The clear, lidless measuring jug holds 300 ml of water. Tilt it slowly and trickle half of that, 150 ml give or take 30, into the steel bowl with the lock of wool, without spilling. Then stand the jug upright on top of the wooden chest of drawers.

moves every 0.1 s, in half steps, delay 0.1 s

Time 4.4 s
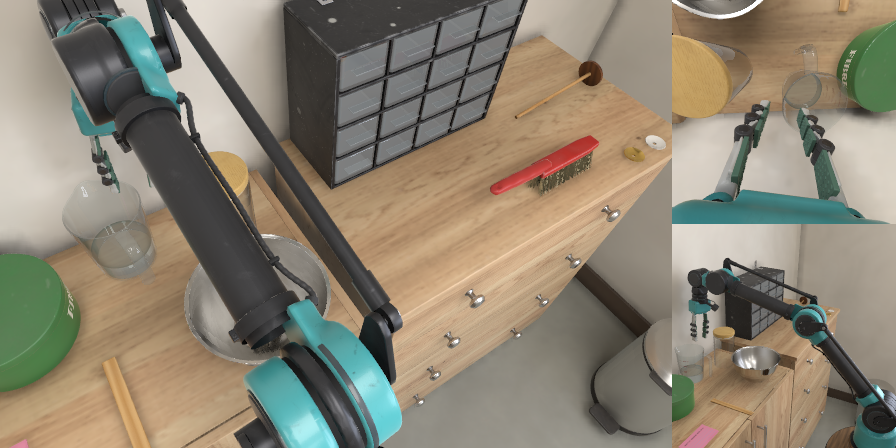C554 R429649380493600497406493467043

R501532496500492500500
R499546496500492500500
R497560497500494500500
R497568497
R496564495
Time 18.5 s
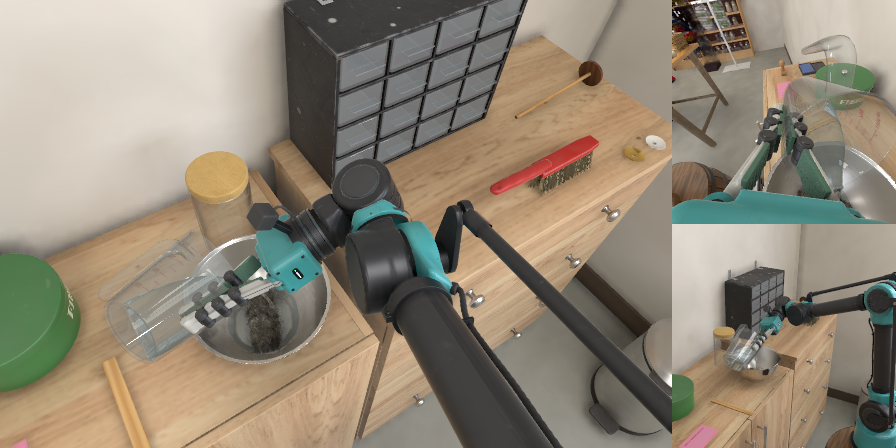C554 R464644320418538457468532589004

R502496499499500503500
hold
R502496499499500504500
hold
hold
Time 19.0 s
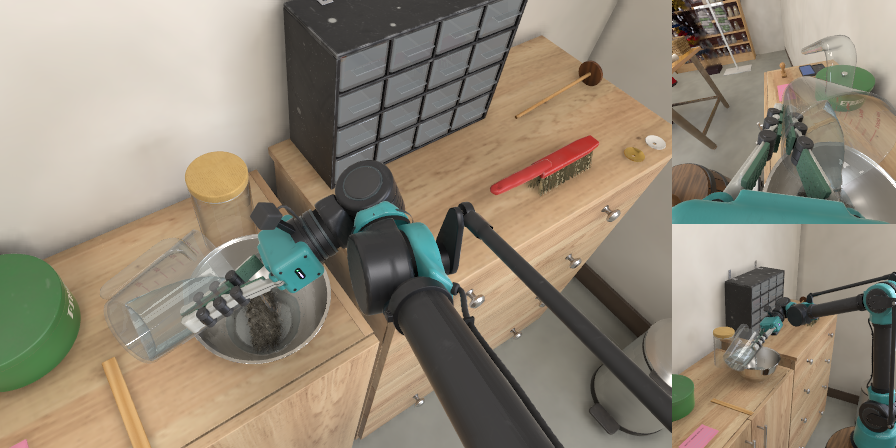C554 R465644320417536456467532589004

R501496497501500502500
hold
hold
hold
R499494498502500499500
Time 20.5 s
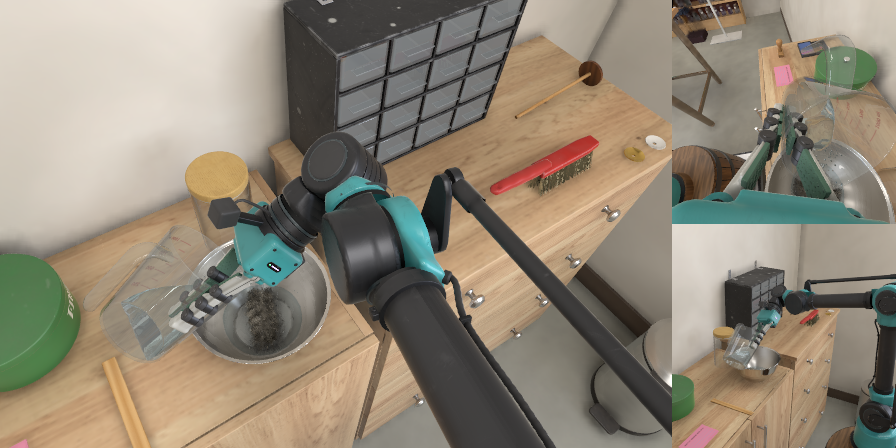C554 R461640319428559463473526593004

R494484494516500479500
R495484493516500479500
R496484495514500480500
R504486501514500480500
R515488505515500477500
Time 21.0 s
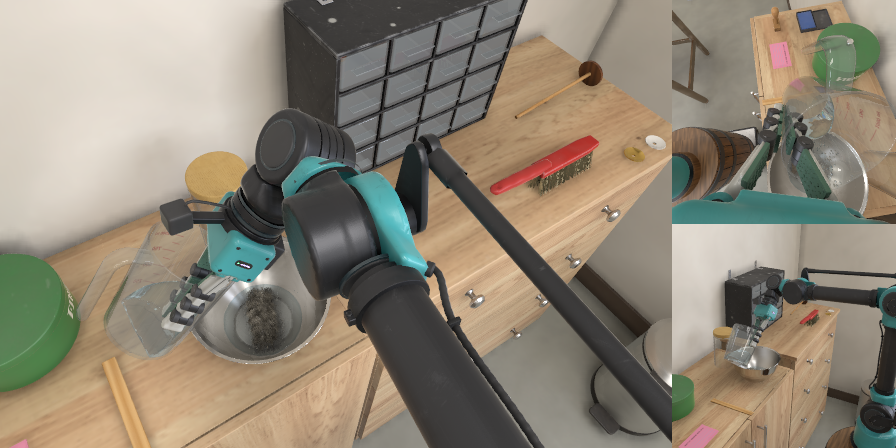C554 R460637318444578473478518596004

R531488516516502479500
R548490527516500479500
R569494537514500480500
R582498545514500480500
R592500549514500480500
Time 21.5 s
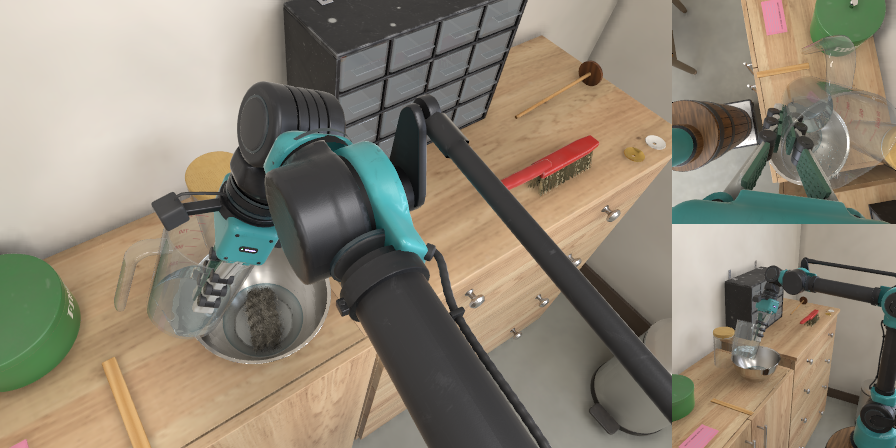C554 R470635323460590483482510598004

R596500552513500483500
R596502554512500485500
R596504554510500486500
R596504554510500486500
R596502554510500486500
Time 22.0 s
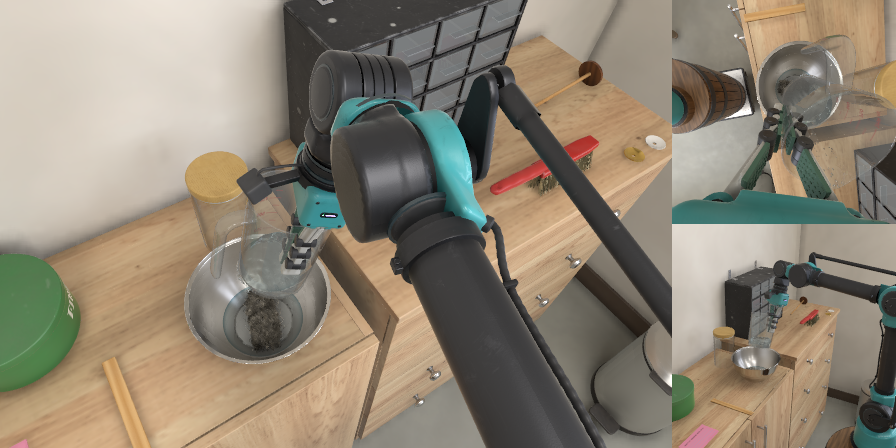C554 R495636338474596493483503598004

R596502554508500487500
R596504552509500488500
R596506552510500488500
R598508552510500486500
R596514552510500486500
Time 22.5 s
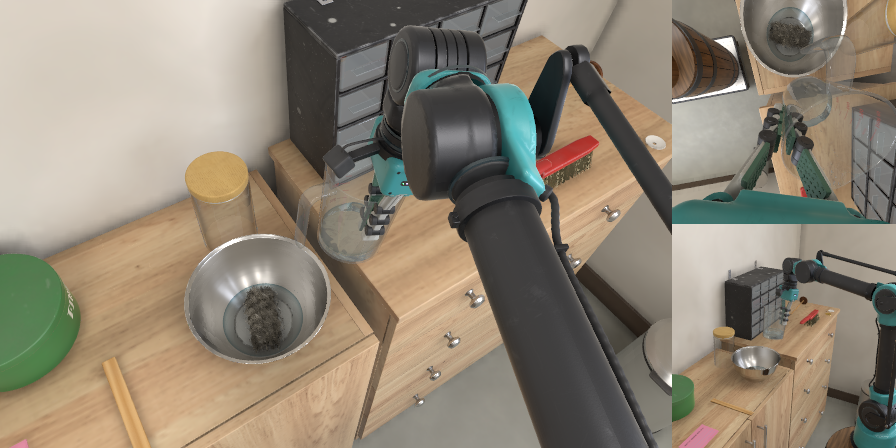C554 R521638353486599500483498598004

R591524552509500488500
R580540545509500488500
R569554539507500491500
R545560524506500494500
R521556511
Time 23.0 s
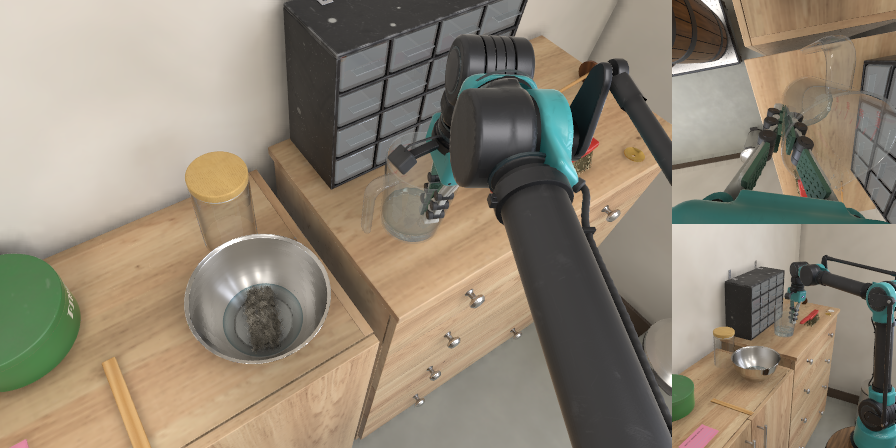C554 R544648366496600506482493598004

R506540500
R501522497
R499508496
hold
hold
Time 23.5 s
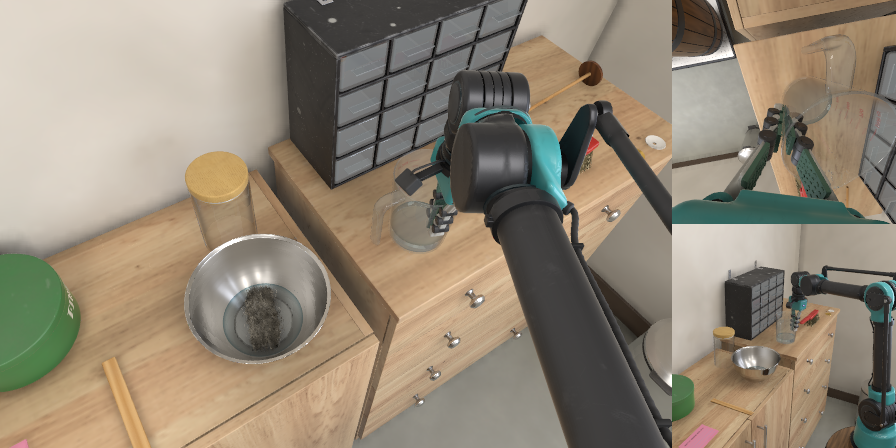C554 R547659367498600507482492598004

hold
R499496498502500499500
hold
hold
R499500498
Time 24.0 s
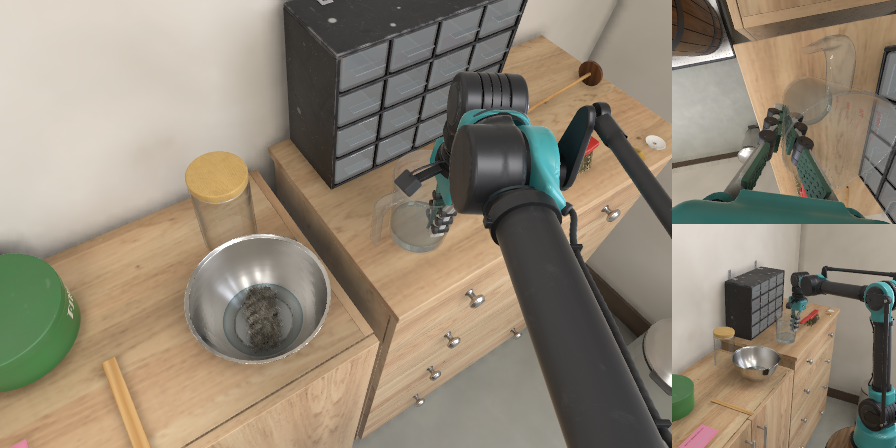C554 R547659367498600507482492598004

R499504498
R499506496
R499506496
R499506498
R499506498
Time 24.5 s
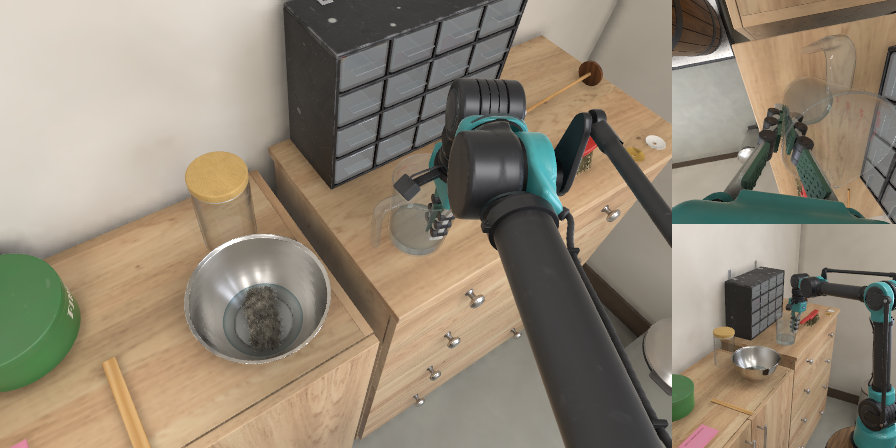C554 R547661367498600508482492598004

R499508498
R499494498
hold
R499496498
hold
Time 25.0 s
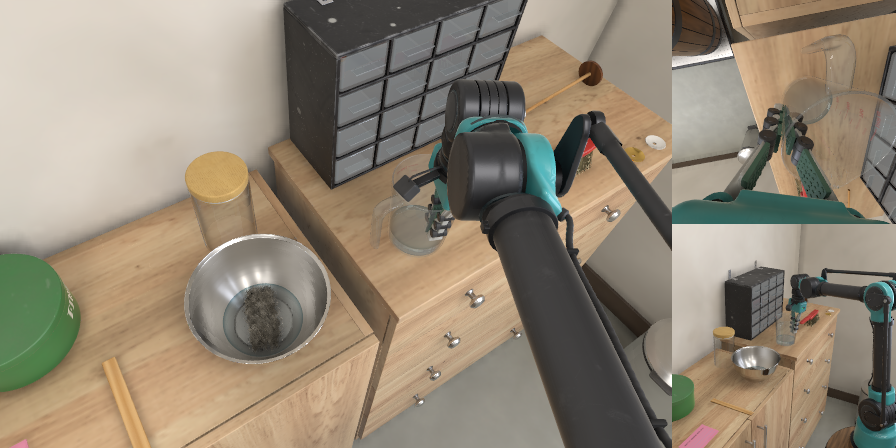C554 R547661367498600508482492598004

hold
hold
R499496496500500500536
hold
hold
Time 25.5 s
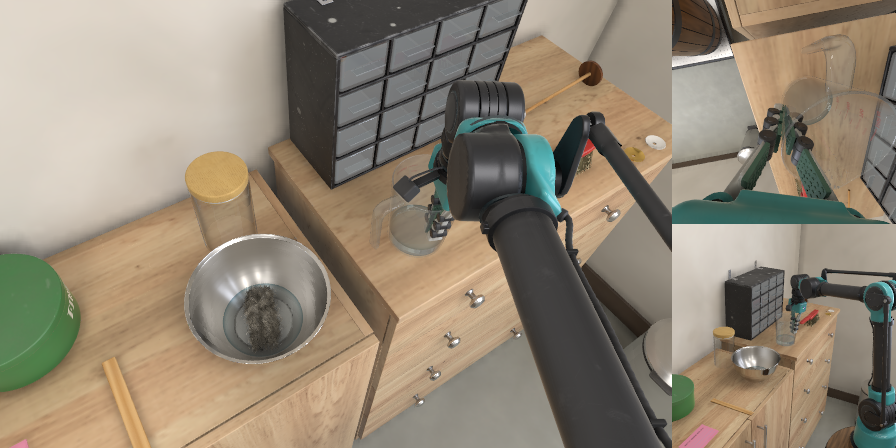C554 R547661367498600508482492598004

hold
hold
R499498498
hold
hold
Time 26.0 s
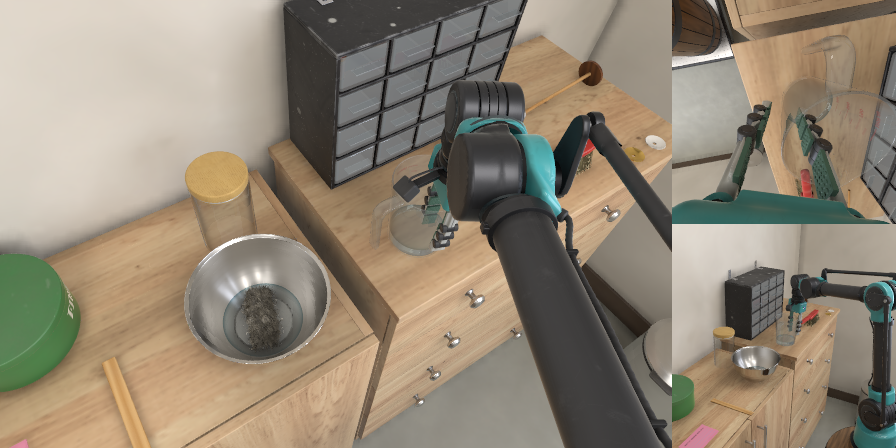C554 R547661367498600508482492598042

R499496498
R499486496
R501474496
R500450494
R501428491
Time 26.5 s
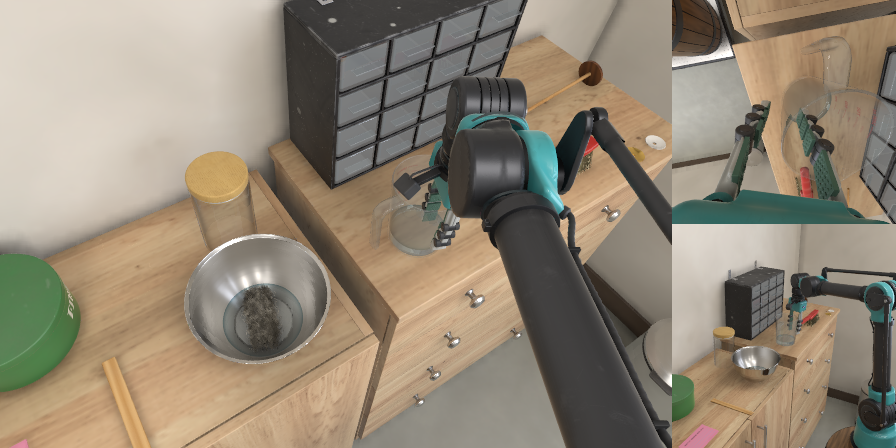C554 R547659367498600508482492598042

R500408489
R500394489
R500390483
R501394474
R501414457
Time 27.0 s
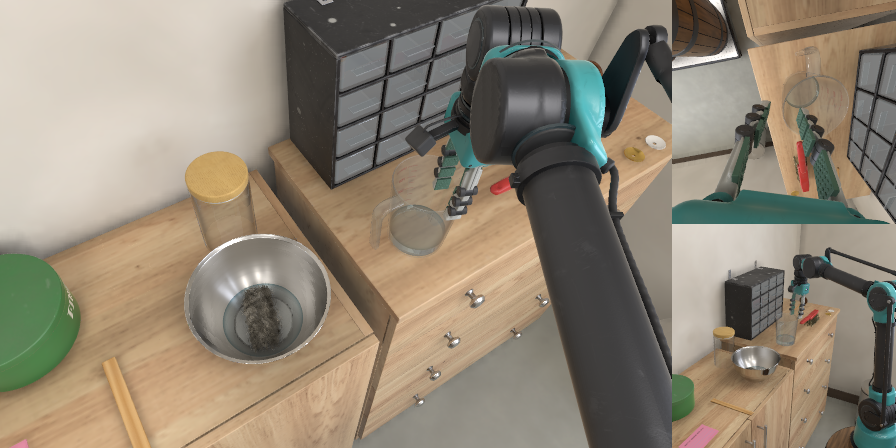C554 R547632364498600507482492598042

R499436445
R499460449
R500480464
R499492481
R499496492
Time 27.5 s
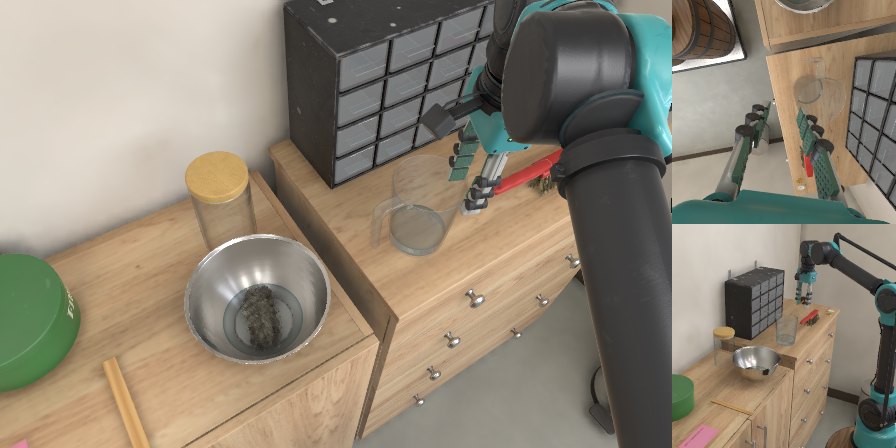C554 R548621354498600508482492598042

hold
hold
hold
hold
hold
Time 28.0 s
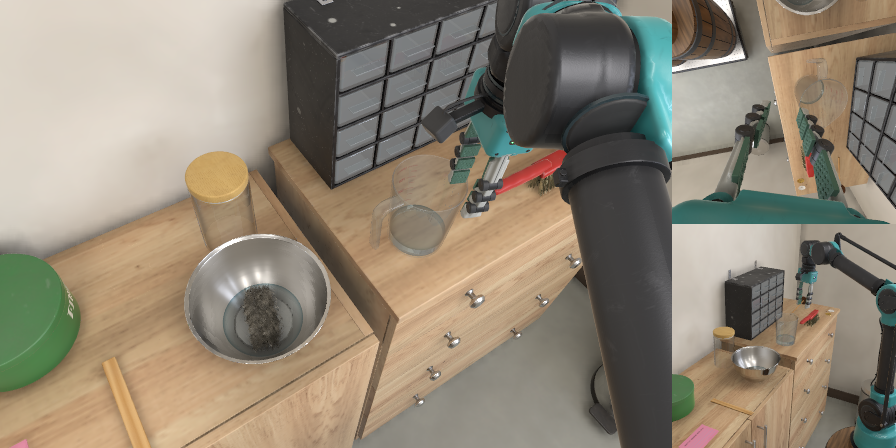C554 R548620353498600508482492598042

hold
hold
hold
hold
hold
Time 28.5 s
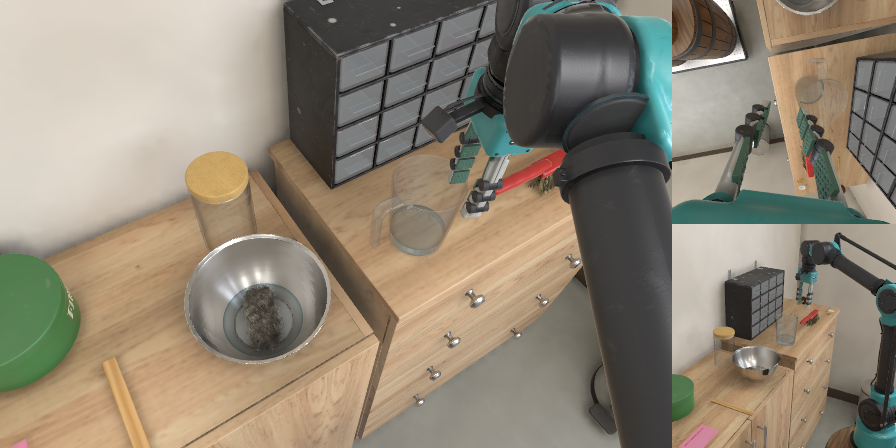C554 R548620353498600508482492598042

hold
hold
hold
hold
hold
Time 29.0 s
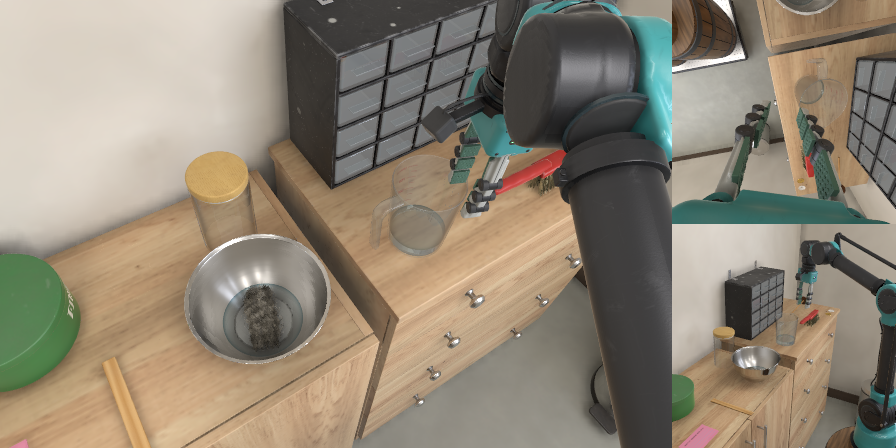C554 R548620353498600508482492598042

hold
hold
hold
hold
hold
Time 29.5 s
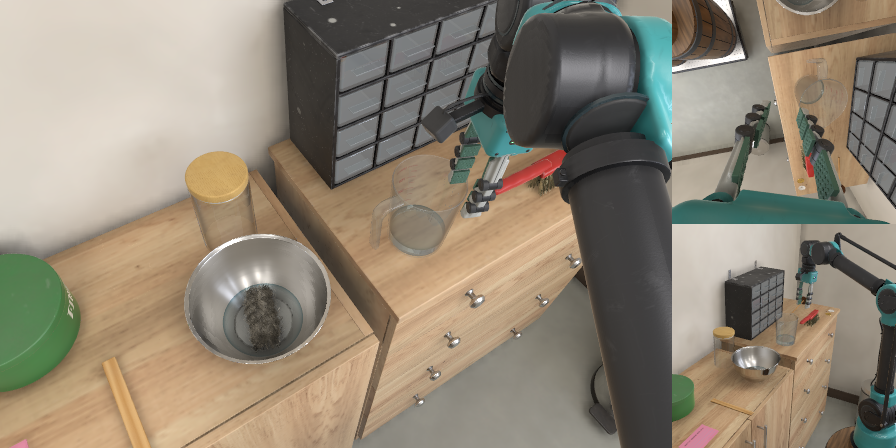C554 R548620353498600508482492598042

hold
hold
hold
hold
hold
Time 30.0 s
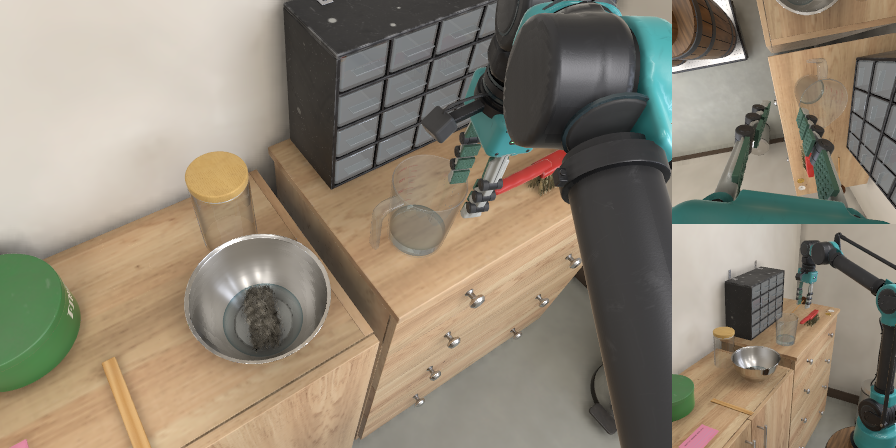C554 R548620353498600508482492598042

hold
hold
hold
hold
hold
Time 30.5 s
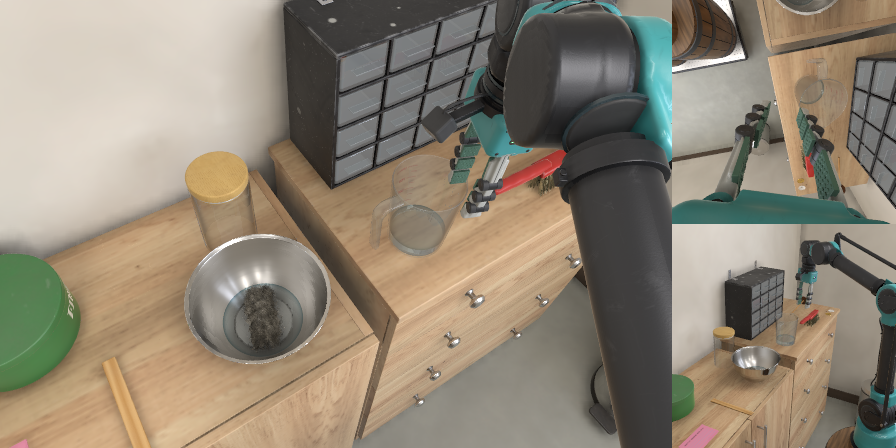C554 R548620353498600508482492598042

hold
hold
hold
hold
hold
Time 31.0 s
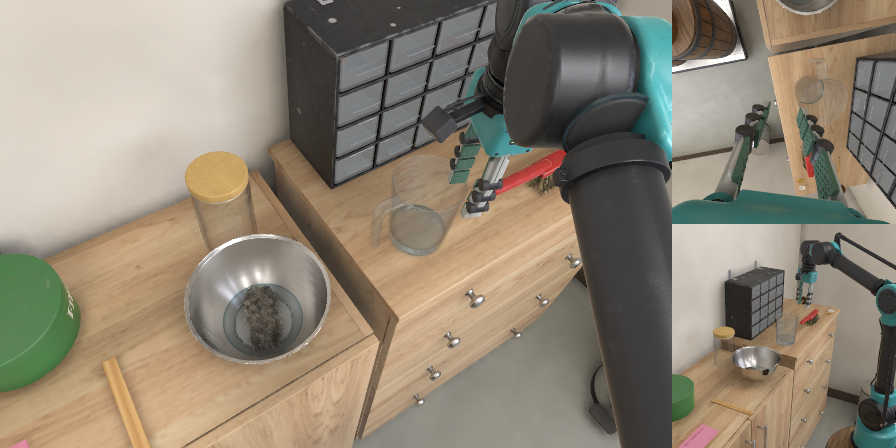C554 R548620353498600508482492598042

hold
hold
hold
hold
hold
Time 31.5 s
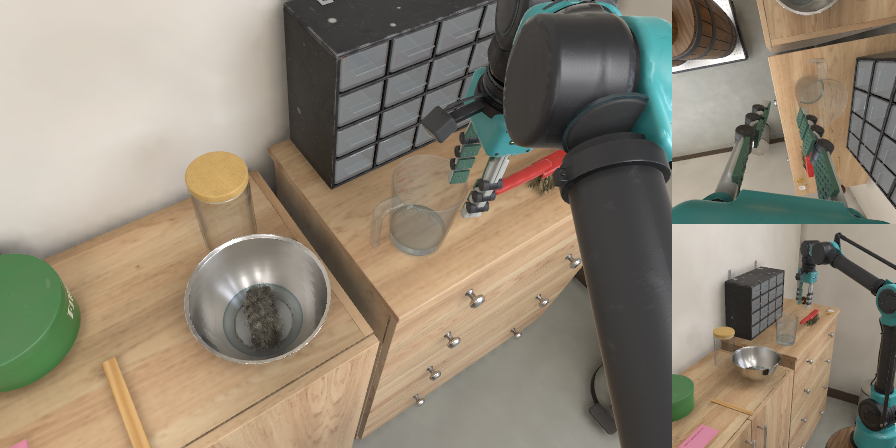C554 R548620353498600508482492598042

hold
hold
hold
hold
hold
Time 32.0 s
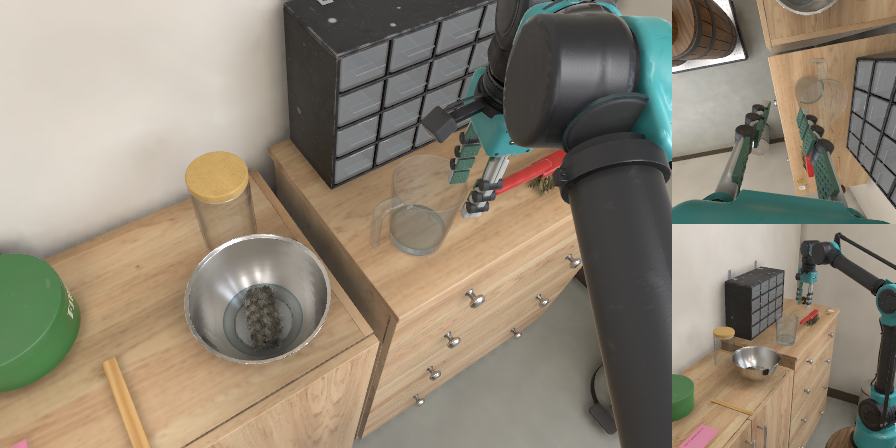C554 R548620353498600508482492598042

done
